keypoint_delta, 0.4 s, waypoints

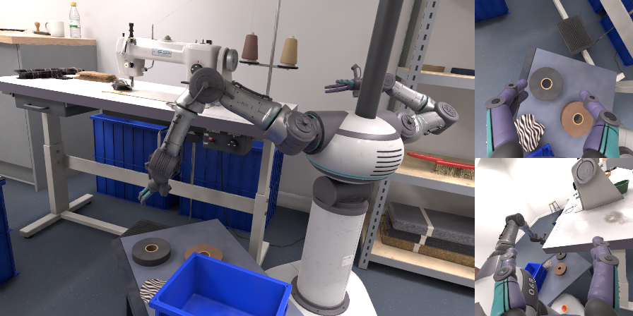R 327 115 1103, -98 13 -11, -5 38 92, 83, tips 0 -50 96, 8 49 97, -8 49 97. L -201 458 868, -25 85 47, 78 -11 62, 60, tips 0 36 96, 8 -35 96, -8 -35 96. Camera 673, 3 34 94, 100 -9 0

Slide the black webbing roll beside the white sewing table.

R500500500 L503670479431485505450467484t500501500i500500500m500500500
